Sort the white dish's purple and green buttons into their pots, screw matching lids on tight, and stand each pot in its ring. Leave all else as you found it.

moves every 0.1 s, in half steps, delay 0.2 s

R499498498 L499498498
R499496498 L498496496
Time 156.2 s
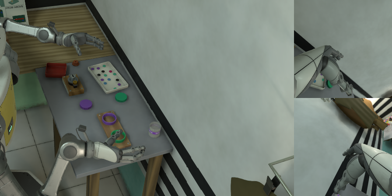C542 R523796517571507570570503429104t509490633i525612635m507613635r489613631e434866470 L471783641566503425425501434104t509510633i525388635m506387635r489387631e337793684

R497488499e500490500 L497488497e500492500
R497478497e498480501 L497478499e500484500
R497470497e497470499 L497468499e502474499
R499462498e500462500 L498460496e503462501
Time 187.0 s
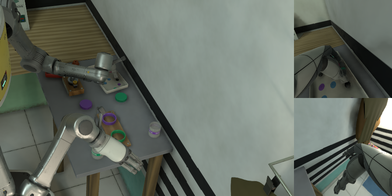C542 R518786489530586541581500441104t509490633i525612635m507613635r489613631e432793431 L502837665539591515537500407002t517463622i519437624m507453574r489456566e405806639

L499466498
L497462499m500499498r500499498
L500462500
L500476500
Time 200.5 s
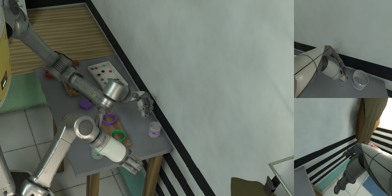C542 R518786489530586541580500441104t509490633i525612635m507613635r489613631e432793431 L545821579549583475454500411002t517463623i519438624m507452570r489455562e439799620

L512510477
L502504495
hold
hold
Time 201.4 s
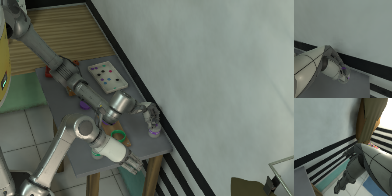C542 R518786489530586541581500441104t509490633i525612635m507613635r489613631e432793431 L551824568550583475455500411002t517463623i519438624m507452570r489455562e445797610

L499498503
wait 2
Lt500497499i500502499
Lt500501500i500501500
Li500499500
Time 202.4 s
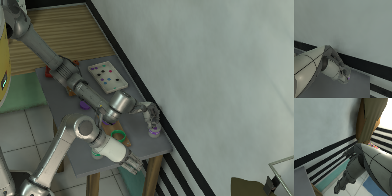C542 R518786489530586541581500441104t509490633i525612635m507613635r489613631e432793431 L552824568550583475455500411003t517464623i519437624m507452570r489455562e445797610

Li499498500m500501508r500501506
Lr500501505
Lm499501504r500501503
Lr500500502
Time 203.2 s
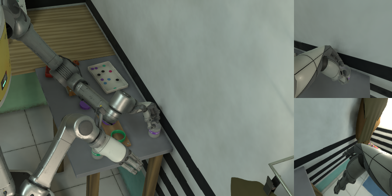C542 R518786489530586541581500441104t509490633i525612635m507613635r489613631e432793431 L551824568550583476456500410006t517466623i518433624m506454579r489456571e445797610

L439492570501484506500e468516542
L431500582501482506500e453522542
L429504583501482506500e449520542
L429506583501482508500e449518542
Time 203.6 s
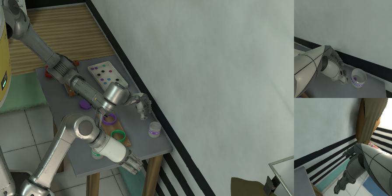C542 R518786489530586541581500441104t509490633i525612635m507613635r489613631e432793431 L541821581549585481465499406007t517466623i518433624m507453580r489457571e441799617

L429508583501482508500e449516542
L429508583503484507500e446512541
L429506583503484507500e443510540
L428506584501482508500e443508538
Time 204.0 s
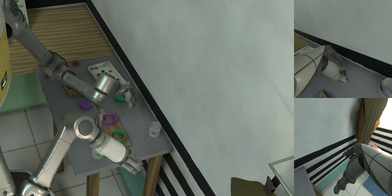C542 R518786489530586541581500441104t509490633i525612635m507613635r489613631e432793431 L526822599547587487478498403007t517466623i518433624m507453580r489457571e429803627

L429506583501482506500e443506538
L429506583501482506500e443504538
L429506583501482508500e442502536
L429506583503484507500e442498536
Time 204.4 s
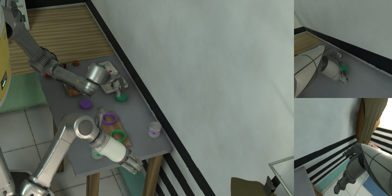C542 R518786489530586541581500441104t509490633i525612635m507613635r489613631e432793431 L511824617544590493490498401007t517466623i518433624m507453580r489457571e416805636

L429506581503484507500e439496535
L430508581501482508500e440494533
L430508581501482508500e441490530
L438512573503484507500e448492525
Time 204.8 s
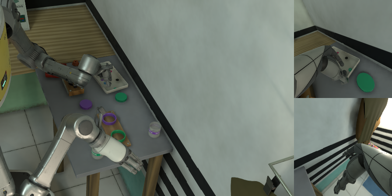C542 R518786489530586541581500441104t509490633i525612635m507613635r489613631e432793431 L495825635539592499502498400007t517466623i518433624m507453580r489457571e402805644

L452520556502484505500e464496512
L470518535502486505500e482500504
L487508515
hold
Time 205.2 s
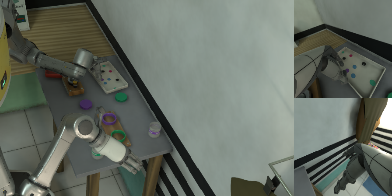C542 R518786489530586541581500441104t509490633i525612635m507613635r489613631e432793431 L483829650535594505515500401007t517466623i518433624m507453580r489457571e390803649

L499498498500500500500
hold
L504504500500498500500
L518512501500494500500
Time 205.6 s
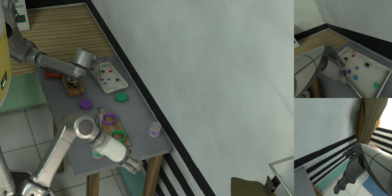C542 R518786489530586541581500441104t509490633i525612635m507613635r489613631e432793431 L482830651534594506516500401007t517466623i518433624m507453580r489457571e389803650

L522518501500492500500
L513522501500490500500
L504522500
L500516500
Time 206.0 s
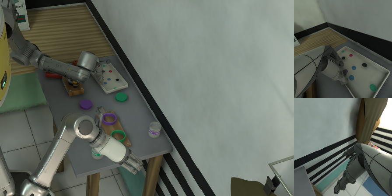C542 R518786489530586541581500441104t509490633i525612635m507613635r489613631e432793431 L486833651533594507521500402007t517466623i518433624m507453580r489457571e392804647

L497510499500498500500
L497504499
hold
hold
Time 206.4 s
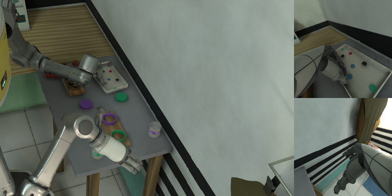C542 R518786489530586541581500441104t509490633i525612635m507613635r489613631e432793431 L486837651533594508524500403007t517466623i518433624m507453580r489457571e393805645

hold
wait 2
L499498498
hold
hold
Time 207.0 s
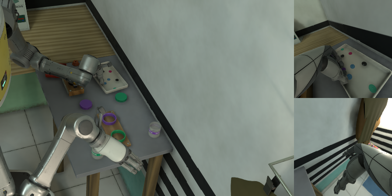C542 R518786489530586541581500441104t509490633i525612635m507613635r489613631e432793431 L486837651533594508524500403007t517466623i518433624m507453580r489457571e393805645

hold
Lt501495500i501504500
L498500501t501494500i501506500
Lt501494500
Lt501494500i500506500
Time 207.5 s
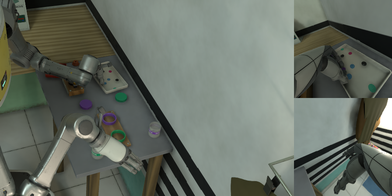C542 R518786489530586541581500441104t509490633i525612635m507613635r489613631e432793431 L487837651533594508524500403004t517464623i519435624m507453580r489457571e393805645

L498498501t500496498i500503498
Lt501494497i501506496m500500497r500500497
hold
Lt501494497m500500497r500500497
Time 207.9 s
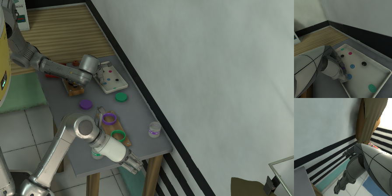C542 R518786489530586541581500441104t509490633i525612635m507613635r489613631e432793431 L486837651533594508524500403000t518461623i519437625m507453580r489457571e393805645

Lt501494498m500500497r500500497
hold
L497494499i501505498m500500497r500500497
L497488499m500500497r500499497
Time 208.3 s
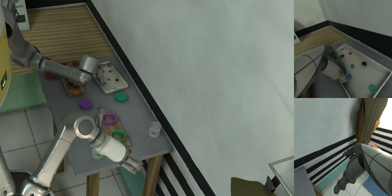C542 R518786489530586541581500441104t509490633i525612635m507613635r489613631e432793431 L486837651533594508524500403001t518462623i519437624m507453576r489457567e393805645

L498480501e506494508
L498472501t501493497m500500497r500499498e509492511
L498464501
L498460501t501493497m500499498r500499498
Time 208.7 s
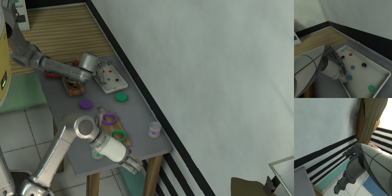C542 R518786489530586541581500441104t509490633i525612635m507613635r489613631e432793431 L486834651533594508524500403001t518462623i519437624m507453572r489456564e394805646

L499468498
L499484498
hold
L498498501
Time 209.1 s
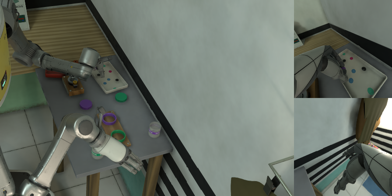C542 R518786489530586541581500441104t509490633i525612635m507613635r489613631e432793431 L486827651533594508524500403001t518462623i519437624m507452570r489455562e396804647

hold
L507490490501504497500
L520478471500512496500
L537476449499518494500e534500494
L552484429499518492500e549502483
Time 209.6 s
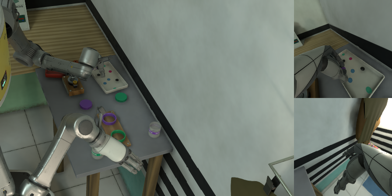C542 R518786489530586541581500441104t509490633i525612635m507613635r489613631e432793431 L488825649534594508521500402001t518462623i519437624m507452570r489455561e396804647

L561492421499518492500e558504473
L564496417499518494500e557504466
L562496418499518494500e556502464
L561496419497518493500e555500465
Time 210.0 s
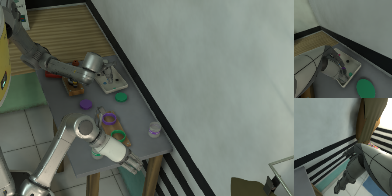C542 R518786489530586541581500441104t509490633i525612635m507613635r489613631e432793431 L500823634539592502508499400001t518462623i519437624m507452570r489455561e406804643

L561496419497520493500e553498466
L562496418499520492500e554494463
L562496418499518492500e553492462
L562496418497518493500e553490462
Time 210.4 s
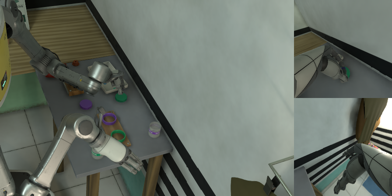C542 R518786489530586541581500441104t509490633i525612635m507613635r489613631e432793431 L514822615543590496494498400001t518462623i519437624m507452570r489455561e418805635

L562496418497520493500e553490462
L561496421499520492500e551488462
L561496421499518492500e550484460
L562496418497518493500e550480459
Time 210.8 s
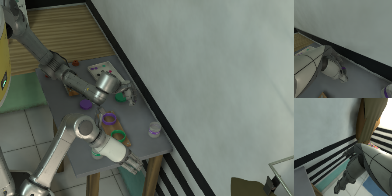C542 R518786489530586541581500441104t509490633i525612635m507613635r489613631e432793431 L529822597547588489480498402001t518462623i519437624m507452570r489455561e430803627

L561498421497520493500e550480459
L562498423499520492500e547478458
L555504430499518492500e539480463
L542514447497518493500e527484477
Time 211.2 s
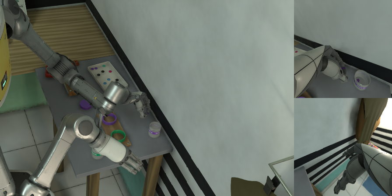C542 R518786489530586541581500441104t509490633i525612635m507613635r489613631e432793431 L543821579549585482466499406001t518462623i519437624m507452570r489455561e441799618

L525516467498514495500
L509508490498508496500
L498502501
hold
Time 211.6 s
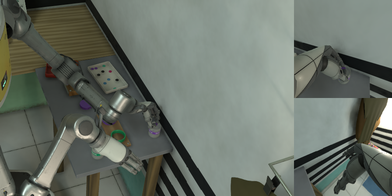C542 R518786489530586541581500441104t509490633i525612635m507613635r489613631e432793431 L552824568550583476456500410001t518462623i519437624m507452570r489455561e447795612

hold
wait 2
L497498503
L498498505
hold
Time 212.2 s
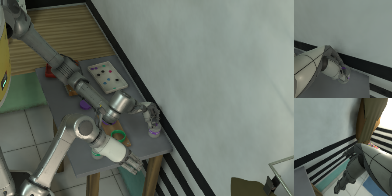C542 R518786489530586541581500441104t509490633i525612635m507613635r489613631e432793431 L551824568550583475455500411001t518462623i519437624m507452570r489455561e447795612

hold
hold
Lt500497499i500503499
Lt500500501i500501500
Lt500501500i500499500
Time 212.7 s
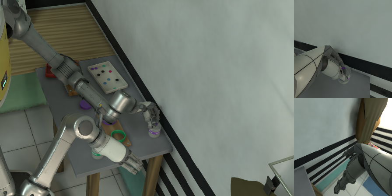C542 R518786489530586541581500441104t509490633i525612635m507613635r489613631e432793431 L552824568550583475455500411001t518462623i519437624m507452570r489455561e447795612

hold
Lt500501499i500498500
Lt500503500i500497500m500501503r500501503
Li499497500m500501506r500501506
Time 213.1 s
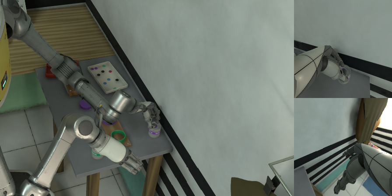C542 R518786489530586541581500441104t509490633i525612635m507613635r489613631e432793431 L552824568550583475455500411003t517463623i519436624m507452570r489455561e447795612

Lt500502500m500501508r500502507
Lm500500506r500501506
Lm500500502
Lm500500502r500500502
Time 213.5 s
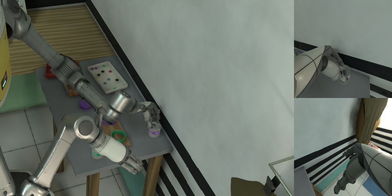C542 R518786489530586541581500441104t509490633i525612635m507613635r489613631e432793431 L552824568550583475455500411006t517465623i518433624m507453577r489456568e447795612

Lm500500502
L490492511500502500500r500500501
L477482532500508500500
L462482554500514500500
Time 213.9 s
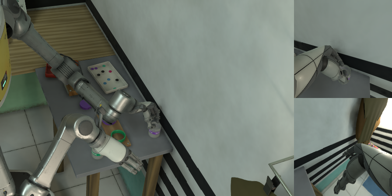C542 R518786489530586541581500441104t509490633i525612635m507613635r489613631e432793431 L551824568550583475455500411006t517465623i518433624m507453579r489457571e447795612

L449492573500516500500e453510586
L443500584500514500500e441506596
L442504587500514500500e433502592
L443506584500514500500e430496590
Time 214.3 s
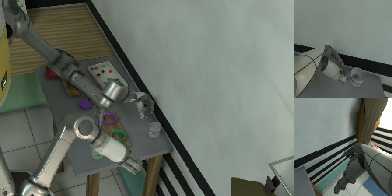C542 R518786489530586541581500441104t509490633i525612635m507613635r489613631e432793431 L542821581547583471447500415006t517465623i518433624m507453580r489457571e439798626

L442508582498514501500e430490590
L441506585500514500500e427482589
L441506585500514500500e424474586
L441506585500514500500e422466582
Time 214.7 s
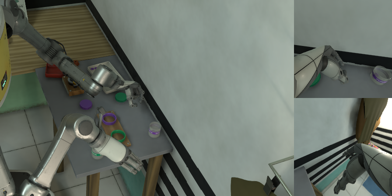C542 R518786489530586541581500441104t509490633i525612635m507613635r489613631e432793431 L530823599544583465438500421006t517465623i518433624m507453580r489457571e424797646

L440506583500514500500e423458578
L443506584500514500500e424452575
L443506584500514500500e426446570
L442508582500514500500e425440563
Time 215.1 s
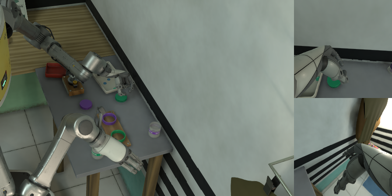C542 R518786489530586541581500441104t509490633i525612635m507613635r489613631e432793431 L517825617540583461430500429006t517465623i518433624m507453580r489457571e406790664

L442508582500514500500
L449514573500514500500
L461520556500514500500
L476518535500512500500
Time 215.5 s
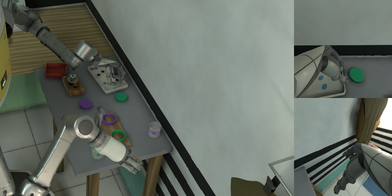C542 R518786489530586541581500441104t509490633i525612635m507613635r489613631e432793431 L504827635536583457423500437006t517465623i518433624m507453580r489457571e389777678

L489508514
L496500502500500500500
hold
hold
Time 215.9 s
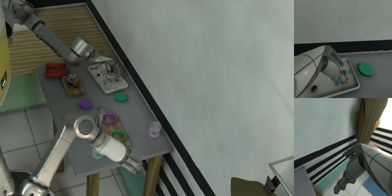C542 R518786489530586541581500441104t509490633i525612635m507613635r489613631e432793431 L500830642532583455418500442006t517465623i518433624m507453580r489457571e383771683

hold
hold
L500498496
L499498494
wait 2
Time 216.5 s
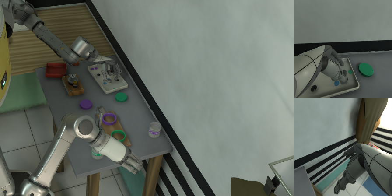C542 R518786489530586541581500441104t509490633i525612635m507613635r489613631e432793431 L500830641533583455419500442006t517465623i518433624m507453580r489457571e383771682

hold
L507504486
L516512471
L515520474
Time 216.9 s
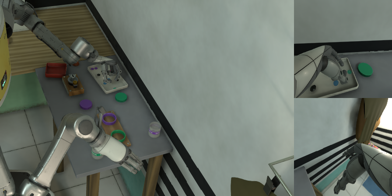C542 R518786489530586541581500441104t509490633i525612635m507613635r489613631e432793431 L500830641533583455419500442006t517465623i518433624m507453580r489457571e383771682

L510522483
L502522490e509514492
L498516496e505508496
L498508501
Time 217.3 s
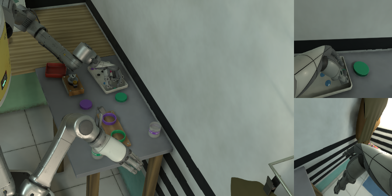C542 R518786489530586541581500441104t509490633i525612635m507613635r489613631e432793431 L504835636533583455419500442006t517465623i518433624m507453580r489457571e386777678

hold
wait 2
Lt501496500i501505500
Lt501494500i501506500
Li501506500
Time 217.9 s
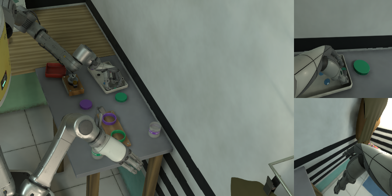C542 R518786489530586541581500441104t509490633i525612635m507613635r489613631e432793431 L504837636533583455419500442006t517465623i518433624m507453580r489457571e386778678

Lt501494499i500506499
Lt500496498i500504497
Lt501494497i501507496m500500497r500500497
hold
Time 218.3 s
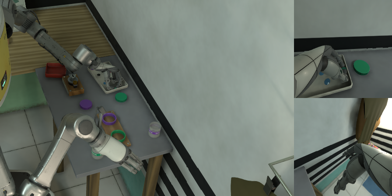C542 R518786489530586541581500441104t509490633i525612635m507613635r489613631e432793431 L504836636533583455419500442001t518462623i518437625m507453580r489457571e386778678

Lm500500496r500500497
L499494498i501506497m500500497r500500497
L499488498m500500497r500500497
L497480499t500494498m500500497r500500497
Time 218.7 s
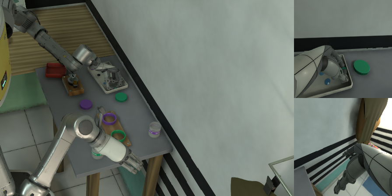C542 R518786489530586541581500441104t509490633i525612635m507613635r489613631e432793431 L504837636533583455419500442001t518462623i519437624m507453576r489457568e386778678

L497470499m500500497r500499497
L497464499
L499458498t500494498m500500497r500499498
L499466498
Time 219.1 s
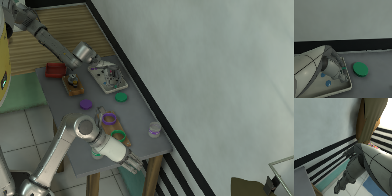C542 R518786489530586541581500441104t509490633i525612635m507613635r489613631e432793431 L504832636533583455419500442001t518462623i519437624m507453572r489456564e386776679

Lt500494498m500499498r500499499
hold
hold
L495484474
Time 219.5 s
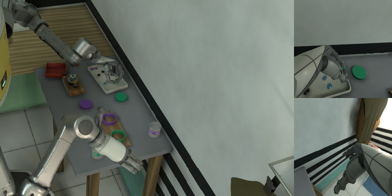C542 R518786489530586541581500441104t509490633i525612635m507613635r489613631e432793431 L504827636533583455419500442001t518462623i519437624m507452570r489455562e387773682

L492472447501502502500e519506494
L491476419e528522484
L487488401e531544467
L488494394503500501500e533556455
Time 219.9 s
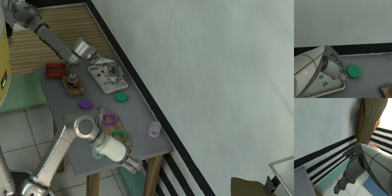C542 R518786489530586540581500441104t509490633i525612635m507613635r489613631e432793431 L503823628532583455418500442002t518462623i519437624m507452569r489455562e388773681

L488496394503502501500e536558447
L487496395e538558442
L487496395501502502500e539556439
L487496395e542554431
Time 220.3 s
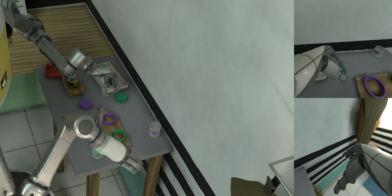C542 R518786489530586541581500441104t509490633i525612635m507613635r489613631e432793431 L500822605531584456418500443002t518462623i519437624m507452569r489455562e395784672

L488496394e542550427
L487496395503502501500e542546422
L487496395e543542418
L487496395501502502500e539538415
